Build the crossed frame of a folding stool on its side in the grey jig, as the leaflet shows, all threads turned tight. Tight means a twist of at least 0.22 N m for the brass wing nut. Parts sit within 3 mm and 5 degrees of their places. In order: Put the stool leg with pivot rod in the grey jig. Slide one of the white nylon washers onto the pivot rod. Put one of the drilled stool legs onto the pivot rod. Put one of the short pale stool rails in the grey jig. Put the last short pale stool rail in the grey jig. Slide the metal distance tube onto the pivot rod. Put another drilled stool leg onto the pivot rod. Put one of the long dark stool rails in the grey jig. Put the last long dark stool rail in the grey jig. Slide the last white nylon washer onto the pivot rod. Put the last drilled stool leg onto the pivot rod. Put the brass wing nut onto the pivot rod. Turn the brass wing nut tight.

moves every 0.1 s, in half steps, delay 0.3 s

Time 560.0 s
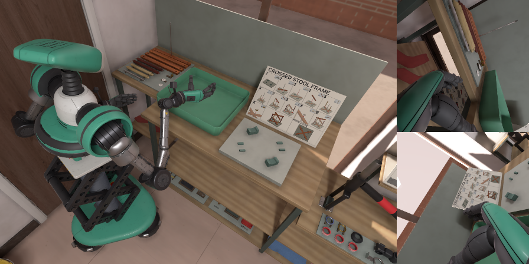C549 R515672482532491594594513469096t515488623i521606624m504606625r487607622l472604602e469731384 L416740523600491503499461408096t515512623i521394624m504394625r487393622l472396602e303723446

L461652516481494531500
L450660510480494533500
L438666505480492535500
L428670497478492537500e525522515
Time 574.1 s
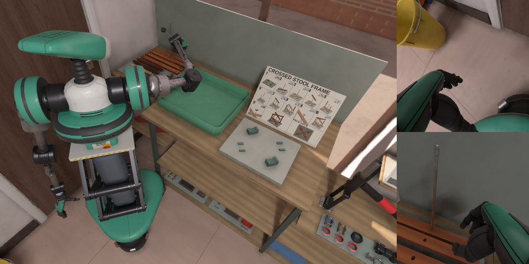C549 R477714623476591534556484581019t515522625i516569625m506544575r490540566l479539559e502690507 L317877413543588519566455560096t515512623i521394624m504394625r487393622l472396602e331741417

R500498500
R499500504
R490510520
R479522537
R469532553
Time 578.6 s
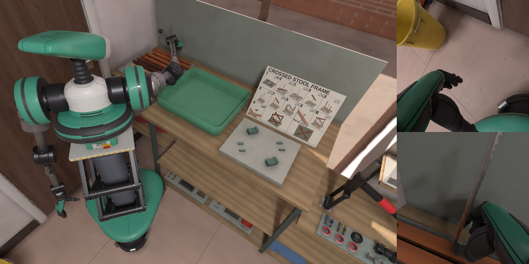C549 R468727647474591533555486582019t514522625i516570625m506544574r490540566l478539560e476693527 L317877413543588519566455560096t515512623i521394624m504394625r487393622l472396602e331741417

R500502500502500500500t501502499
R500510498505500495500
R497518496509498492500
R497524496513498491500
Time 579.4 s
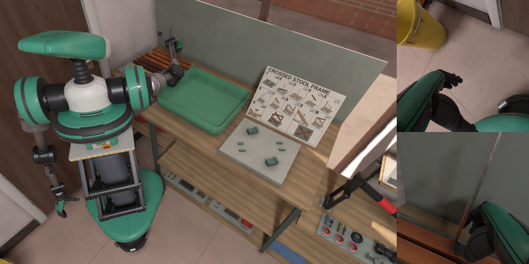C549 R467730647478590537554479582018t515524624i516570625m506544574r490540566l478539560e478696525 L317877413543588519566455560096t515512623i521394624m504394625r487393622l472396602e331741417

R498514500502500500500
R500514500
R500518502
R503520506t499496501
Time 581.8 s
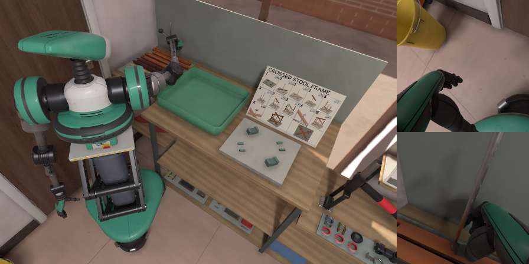C549 R468727647474591532553486584019t514523625i516570625m506544574r490540566l478539560e476693527 L317877413543588519566455560096t515512623i521394624m504394625r487393622l472396602e331741417

R497526494513500491500
R497526494513500491500
R497524496509500494500
R495520497506500497500
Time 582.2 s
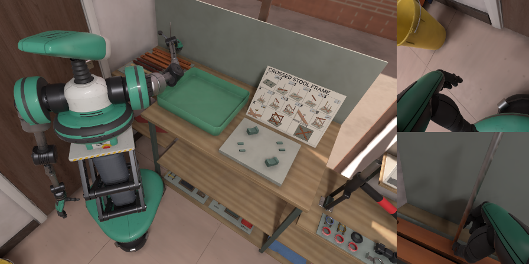C549 R467730647477591535553481583019t515523624i516570625m506544574r490540566l478539560e478695525 L317877413543588519566455560096t515512623i521394624m504394625r487393622l472396602e331741417

R496516499
R500514500
R502516502t499499501
R503518506
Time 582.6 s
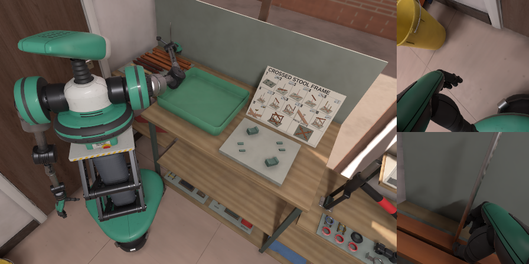C549 R467734646481589542552473581018t515523624i516570625m506544574r490540566l478539560e480698523 L317877413543588519566455560096t515512623i521394624m504394625r487393622l472396602e331741418

R503520507t498498501
R506522509t498497501
R506520509
R503518507t497497501
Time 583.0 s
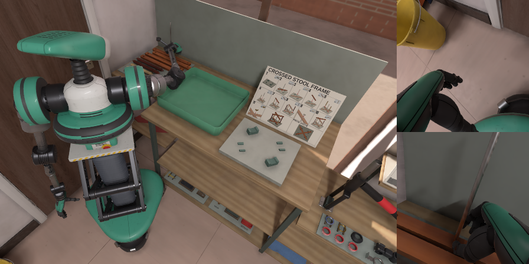C549 R467735646480588542552473581017t516525624i516570625m506544574r490540566l478539560e479698523 L317878413543588519566455560096t515512623i521394624m504394625r487393622l472396602e331741418

R503512506t496497501
R501506504
R500494502498500500500t496498501
R502484500496500503500
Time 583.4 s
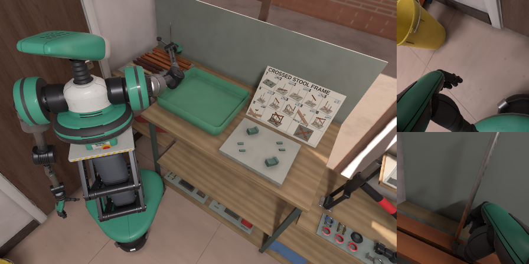C549 R467734647480589542552473581018t517524624i516570625m506544574r490540566l478539560e479698523 L317878413543588519566455560096t515512623i521394624m504394625r487393622l472396602e331741418

R502476502493500505500
R502472502489500506500t501501499
R502474502487500509500t502502499
R502478502487500509500
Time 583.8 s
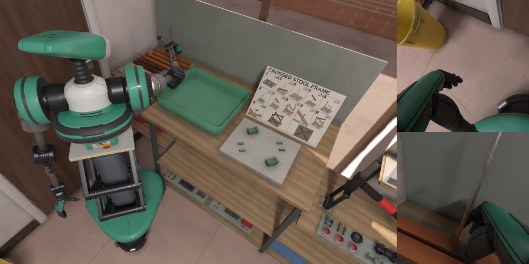C549 R467733647479589540552475582020t513521625i516570625m506544574r490540566l478539560e479697523 L317877413543588519566455560096t515512623i521394624m504394625r487393622l472396602e331741417

R502486502
hold
hold
Rt501501500
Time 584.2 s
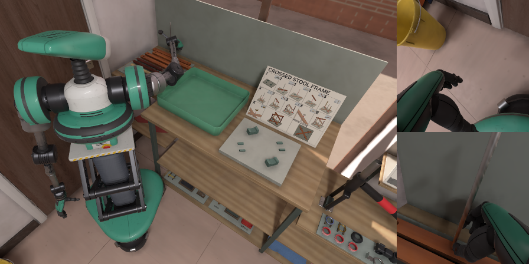C549 R468728647474591533553485583019t514523625i516570625m506544574r490540566l478539560e477693526 L317877413543588519566455560096t515512623i521394624m504394625r487393622l472396602e331741417

R500502500
R497518496
R495536495
R495540495
R495534495
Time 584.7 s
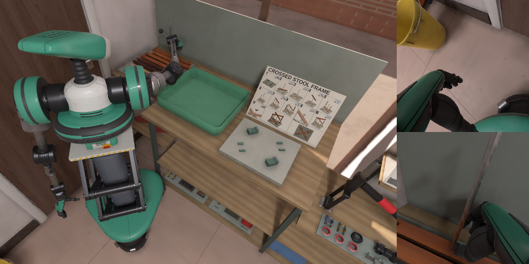C549 R468727647474591532553486584019t515523625i516570625m506544574r490540566l478539560e476692527 L317877413543588519566455560096t515512623i521394624m504394625r487393622l472396602e331741417

R497528496
R500524498
R500530500t499499500
R500534502498502498500t498497500
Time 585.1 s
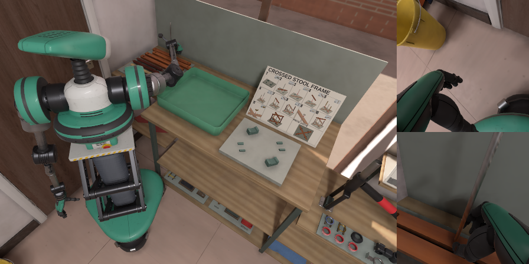C549 R467735646474591532553486584017t516524624i516570625m506544574r490540566l478539560e476696526 L317877413543588519566455560096t515512623i521394624m504394625r487393622l472396602e331741418

Rt497496501
Rt496495501
Rt495494502
Rt494493502
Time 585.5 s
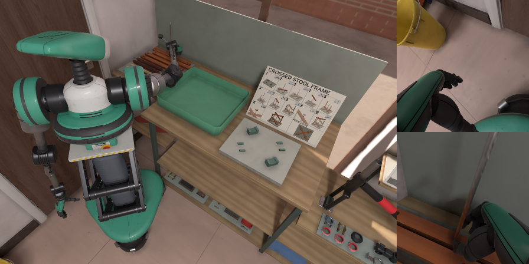C549 R467736645473591532553486583015t518527623i516570625m506544574r490540566l478539560e476696525 L317878413543588519566455560096t515512623i521394624m504394625r487393622l472396602e331741418

Rt493490502i499503500
R499524504498502498500t493489502
R499518504498504498500t493488501
R499510504500504498500t493487501i500501500
R498504502t493487501
R500496500t494487501
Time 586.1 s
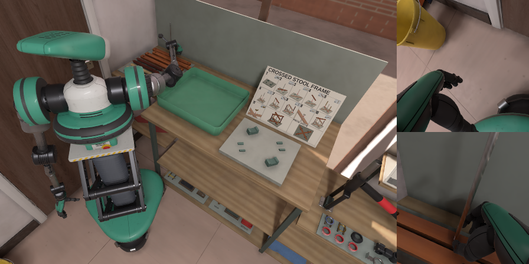C549 R467735646473591532554487583017t517526624i515572626m506544574r490540566l478539560e476696526 L317878413543588519566455560096t515512623i521394624m504394625r487393622l472396602e331741418

R502492500
R502490500t500497500
R500494500t502501500
Rt504505500
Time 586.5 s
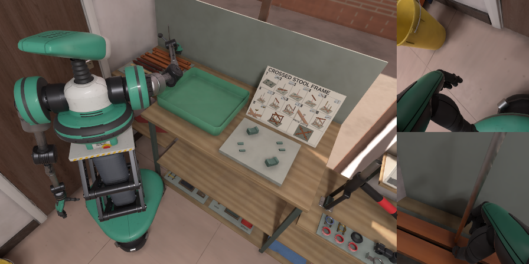C549 R467735646474591532555487582027t511516625i515573626m506544574r490540566l478539560e476696526 L317878413543588519566455560096t515512623i521394624m504394625r487393622l472396602e331741417

Rt504506500
Rt503505499
hold
hold
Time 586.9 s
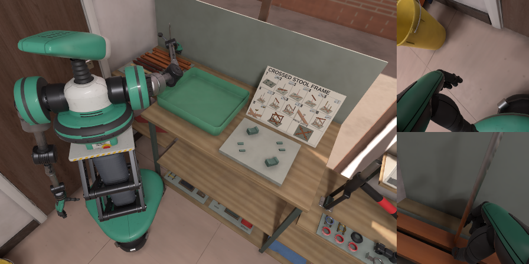C549 R467734646474591532555486582027t513516625i515573626m506544574r490540566l478539560e476696526 L317877413543588519566455560096t515512623i521394624m504394625r487393622l472396602e331741417

Rt500501500
hold
R500502500
R502504502
R502506502
R500504500
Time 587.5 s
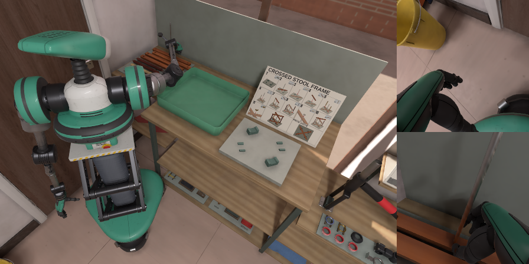C549 R467734646474591532555486582022t515521624i515573626m506544574r490540566l478539560e476696526 L317877413543588519566455560096t515512623i521394624m504394625r487393622l472396602e331741417

R498504498
R500504500
R500504500
R500504500
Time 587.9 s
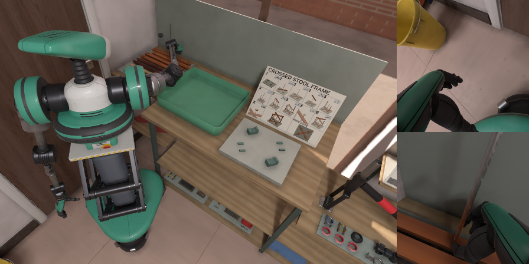C549 R467735646474591532555486582022t515521624i515573626m506544574r490540566l478539560e476696526 L317877413543588519566455560096t515512623i521394624m504394625r487393622l472396602e331741418

R500504500
R500500500
hold
Rt500499500
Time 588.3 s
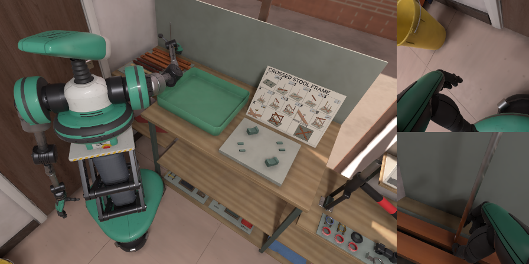C549 R467736646474591532555486582022t515521624i515573626m506544574r490540566l478539560e476696526 L317877413543588519566455560096t515512623i521394624m504394625r487393622l472396602e331741418

hold
hold
Rt499499500
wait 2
R500502502
R501504504
R503504504
R503504504
R503506504
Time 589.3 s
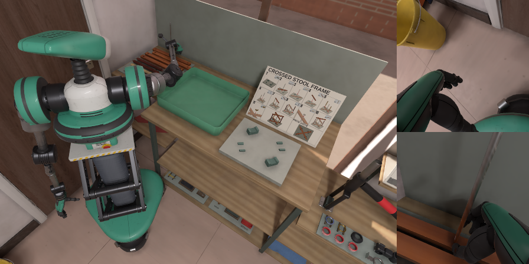C549 R467735647474591532555486582023t515521624i515573626m506544574r490540566l478539560e475696526 L317877413543588519566455560096t515512623i521394624m504394625r487393622l472396602e331741418

R503506504
R503506506
R503508506t500502500
R503508506t500504500
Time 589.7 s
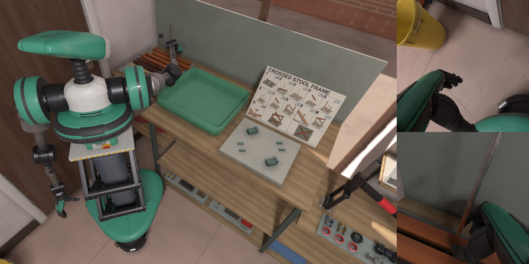C549 R467735647474591532555486582024t515519624i515573626m506544574r490540566l478539560e474695527 L317877413543588519566455560096t515512623i521394624m504394625r487393622l472396602e331741418

R503508506
Rt499506500
Rt499507500
Rt499508500
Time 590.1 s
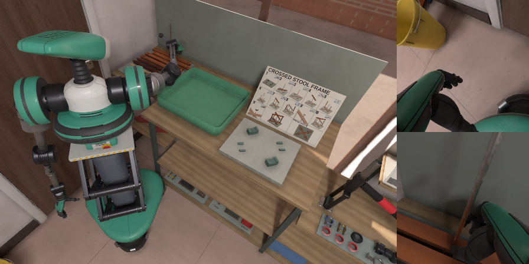C549 R468735648474591532555487582026t515517625i515573626m506544574r490540566l478539560e473695527 L317878413543588519566455560096t515512623i521394624m504394625r487393622l472396602e331741418

Rt500509499
R503508504502500498500t500510499
R503508506504500497500
R505504505503502495500t499509499
R505504505503502495500
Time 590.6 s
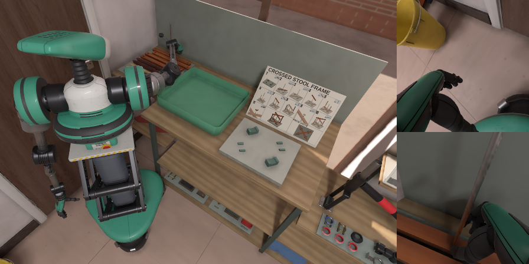C549 R468735648474591532555487582026t515517625i515573626m506544574r490540566l478539560e473694527 L317878413543588519566455560096t515512623i521394624m504394625r487393622l472396602e331741418

R505502505506500497500
R503502506506500497500t499504499
R503502506506500497500t499503499
R503502506504500497500t499502499
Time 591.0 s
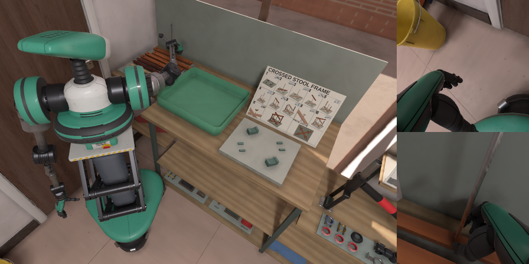C549 R469735649476591534555484582019t515524625i515573626m506544574r490540566l478539560e473695527 L317877413543588519566455560096t515512623i521394624m504394625r487393622l472396602e331741418

R503502504504500497500t499501499
R502502502t499501499
Rt499501499
hold
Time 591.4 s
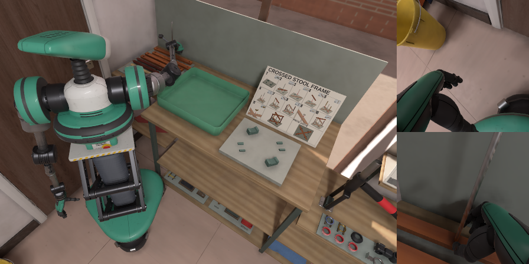C549 R469735650478590537555480581020t515523624i515573626m506544574r490540566l478539560e473695527 L317877413543588519566455560096t515512623i521394624m504394625r487393622l472396602e331741418

Rt499500500
R502502500498500500500
hold
R500502498496498503500t498500501
R498502498496498503500t498499501
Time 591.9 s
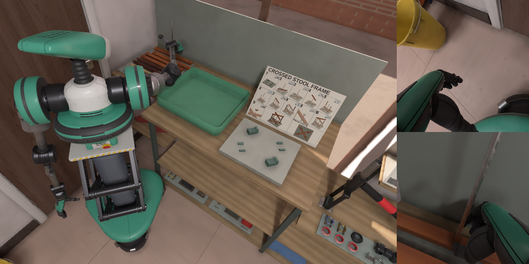C549 R469735650478590537555480581021t515523624i515573626m506544574r490540566l478539560e474696527 L317877413543588519566455560096t515512623i521394624m504394625r487393622l472396602e331741418

R498502498496500503500
R498502498496500503500t498497501
R498502498496498501500t498496501
R498500498496498501500t498497500
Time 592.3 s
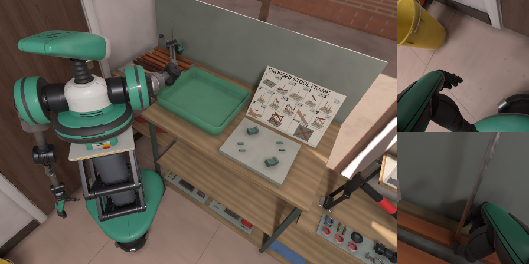C549 R469735649476591535554483582019t516524624i515573626m506544574r490540566l478539560e473695527 L317877413543588519566455560096t515512623i521394624m504394625r487393622l472396602e331741418

R500502498
R500508500498500502500t501500500
R500512500
R500512500t502501500
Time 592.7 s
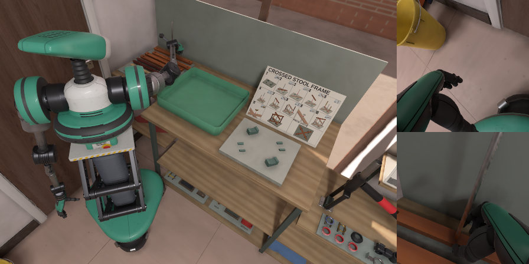C549 R469736649475591532554486583023t513520625i515573626m506544574r490540566l478539560e473694528 L317877413543588519566455560096t515512623i521394624m504394625r487393622l472396602e331741418

R500512500
R500510500
R500508500
R500508500
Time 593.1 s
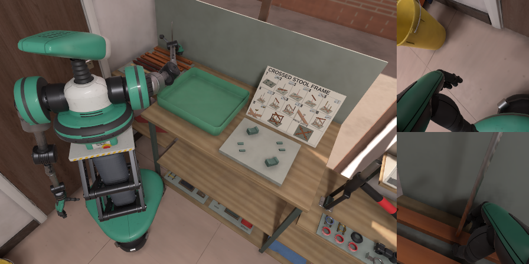C549 R469738649474591532554487583023t515520625i515573626m506544574r490540566l478539560e472694528 L317877413543588519566455560096t515512623i521394624m504394625r487393622l472396602e331741418

hold
hold
R500504500
hold
R500502502t499499500
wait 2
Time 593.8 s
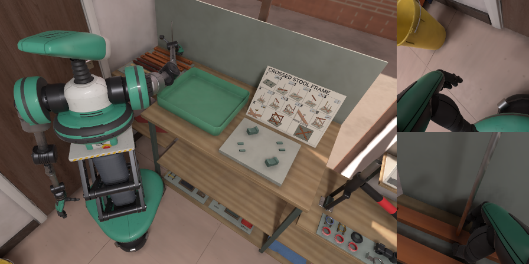C549 R469739648474591532554487583022t515521625i515573626m506544574r490540566l478539560e471695528 L317877413543588519566455560096t515512623i521394624m504394625r487393622l472396602e331741418

hold
Rt500505500i500494500
hold
Rt500506500i500494500
Rt500501500i500494500
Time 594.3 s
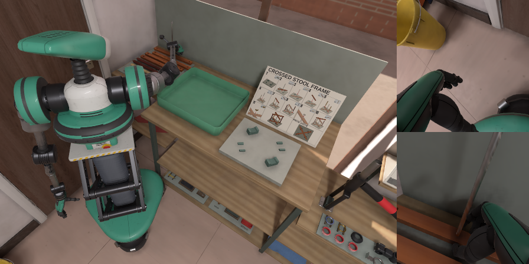C549 R469739649474591532554487583022t515521625i515573626m506544574r490540566l478539560e471695528 L317877413543588519566455560096t515512623i521394624m504394625r487393622l472396602e331741418

Ri500494500
Ri500494500
Rt500511498i501492498r500500499
Rt501525493i503480492m500500497r500500497l501500498
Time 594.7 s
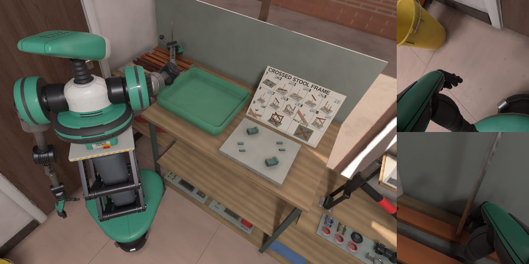C549 R469739649474591531554487583017t515522625i515566626m506543574r490540566l478539560e471695528 L317877413543588519566455560096t515512623i521394624m504394625r487393622l472396602e331741418

Rt503538486i506469485
Rt504539484i507467483m500500497r500500497l501501497
R500490500t504539484i507466483m500500497r500500497
R500470500m500500497r500500497l501500498
R500444498502498500500t504538485m500500497r500500497l500500498
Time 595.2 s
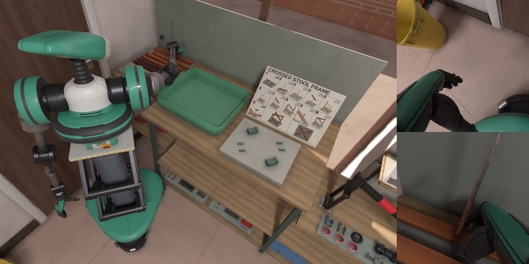C549 R469739649474591531554487583014t515524624i515563625m506544572r490540564l479539558e471695528 L317877413543588519566455560096t515512623i521394624m504394625r487393622l472396602e331741418

R496426491502496500500m500500497r500500497l500500498
R488430468500488502500
R478450437500476502500m500500497r500501497l500501498
R471470414500468500500e592512436
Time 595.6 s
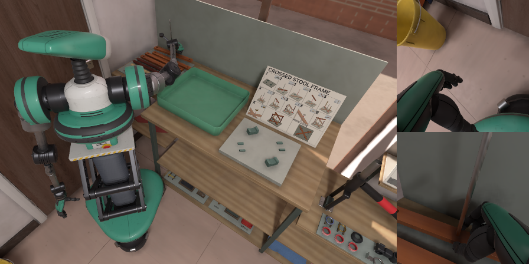C549 R469735649474591531554487583014t515525624i515563625m506544569r490540561l479540556e473694528 L317877413543588519566455560096t515512623i521394624m504394625r487393622l472396602e331741417

R465478403500464500500m500500497l500501498e589500432
R462482399498462502500e581488432
R460484400498462502500m500501498r499501499l500501498
R461484402498462502500
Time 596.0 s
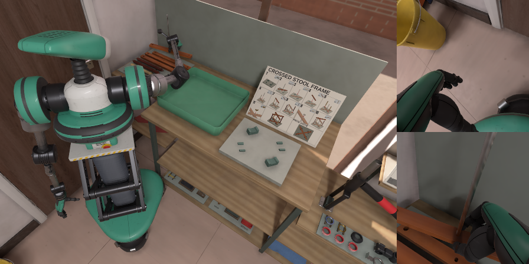C549 R464723637470591528541486590014t515524624i515563625m506544566r490541558l479541553e488695519 L317877413543588519566455560096t515512623i521394624m504394625r487393622l472396602e331741418

R463482401498460502500
R463482401500460502500r500502499
R463482403500462502500
R463482403498464502500
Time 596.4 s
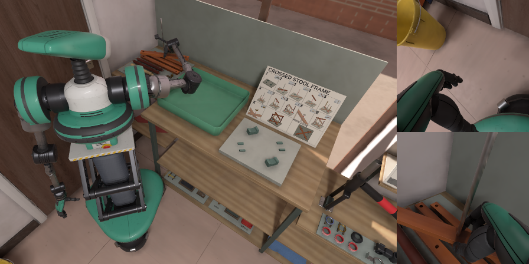C549 R456720615464591519516486598014t514524624i515563625m506545563r490541556l478542551e504691505 L317877413543588519566455560096t515512623i521394624m504394625r487393622l472396602e331741418

R463482405498464502500
R465482411500466502500
R469484422500468502500e506424466
R476486437500474502500
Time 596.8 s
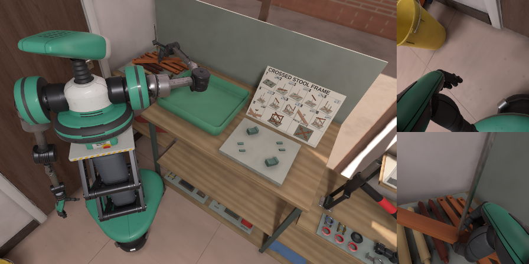C549 R448717593460591508489486598014t514524624i515563625m506545563r490543556l478542550e514676493 L317877413543588519566455560096t515512623i521394624m504394625r487393622l472396602e331741418

R480490451498480502500
R488494468498488502500
R495494487
R500496498500498500500
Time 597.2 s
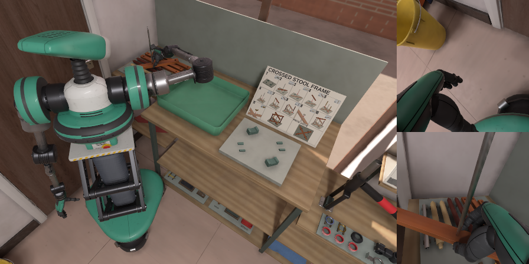C549 R441714576458591499467486593014t514524624i515563625m506545563r490543556l478542550e516658485 L317877413543588519566455560096t515512623i521394624m504394625r487393622l472396602e331741418

hold
hold
B499499499
B497497497
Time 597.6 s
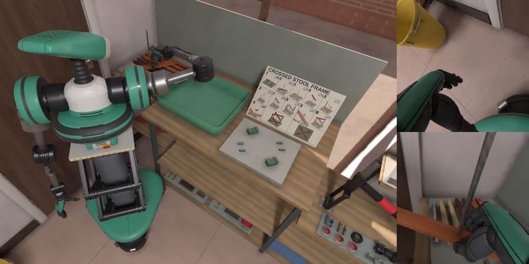C549 R439714571458591496462486591014t514524624i515563625m506545563r490543556l478542550e516656483 L317877413543588519566455560096t515512623i521394624m504394625r487393622l472396602e331741418

B493494494
B489491491
B485487488
Rt507538484i507467483 B481484484
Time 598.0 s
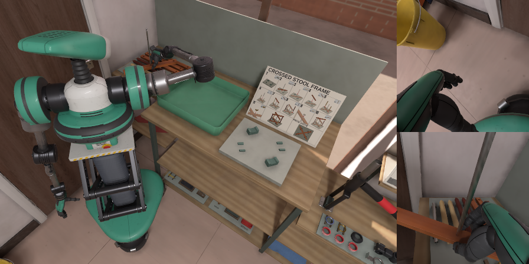C549 R440714571458591496462487591014t514524624i515563625m506545563r490543556l478542550e517656482 L317878413543588518566455560096t515512623i521394624m504394625r487393622l472396602e332741418

B477481481
B474479479
B471476476
B469473474
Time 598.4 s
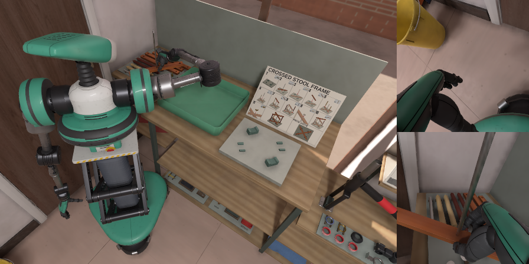C549 R452714565458591497465487593014t514524624i515563625m506545563r490543556l478542550e525656474 L323878411544588517568455558096t515512623i521394624m504394625r487393622l472396602e338741416

B466471472
Rt504538484 B463470470
B461469468
B460467467
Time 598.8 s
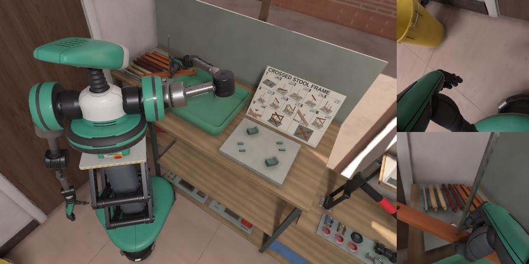C549 R473714552458591500472487595014t516525624i515563625m506545563r490543556l478542550e540656456 L334878408545588514572455553096t515512623i521394624m504394625r487393622l472396602e349741411

B458466465
B457465465
B457465465
B457465465
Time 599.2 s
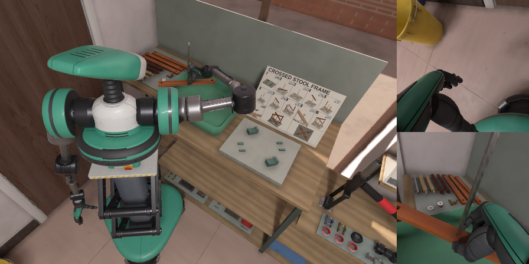C549 R501714532458591504481486597014t516525624i515563625m506545563r490543556l478542550e559656430 L349877401546588509577455546096t515512623i521394624m504394625r487393622l472396602e364741403

Rt503538485 B457465464
B458465465
B459466466
B460467467
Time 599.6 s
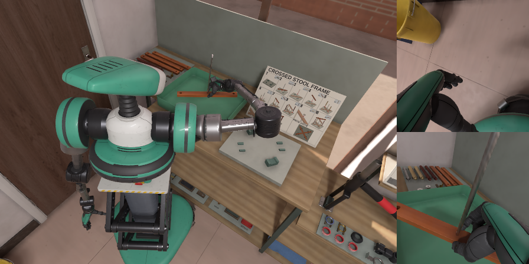C549 R530714506459591509491486599014t516525624i515563625m506545563r490543556l478542550e576656399 L365877392547588505581455538096t515512623i521394624m504394625r487393622l472396602e380741393

B462469468
B464470470
B466472473
B469474475
